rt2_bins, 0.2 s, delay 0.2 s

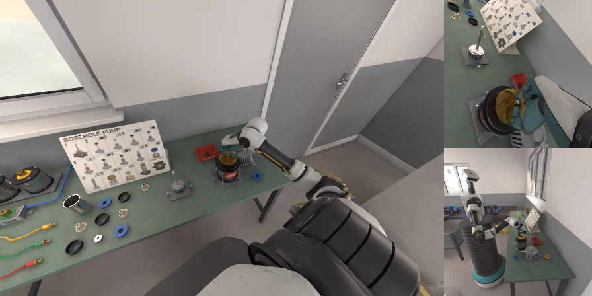R 441 -361 169, -1 -1 -100, 91 41 -1, 10, tips 18 30 106, 18 65 108, 6 44 74, -10 41 64, -22 39 59. Base. Head -35 45. Camera 60 -52 716, 57 -40 -71, -57 -82 0

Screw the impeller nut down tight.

0 129 129 128 128 128 203 242 128 130 128 128 128 128 128 128 128 128 128 128 128 128 128 128 128 128 128 128
